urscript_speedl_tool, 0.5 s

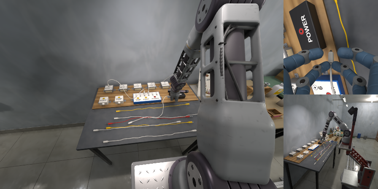R 275 589 563, 20 92 35, -14 38 -91, 22, tips 18 -19 131, 18 19 130, -18 9 146, -18 -8 146. Base. Head -6 45. Camera 692, 0 70 71, 100 0 0

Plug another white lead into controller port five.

speedl(in_tool([-0.154, -0.077, -0.036, -0.15, -0.63, 0.13]), a=5)
rq_move(210)
set_thumb([0.000, 0.000, 0.000])
set_index([0.000, 0.000, 0.000])
set_middle([0.000, 0.000, 0.000])
set_ring([0.000, 0.000, 0.000])
set_base([0.000, 0.000, 0.000])
set_head([0.00, 0.00])
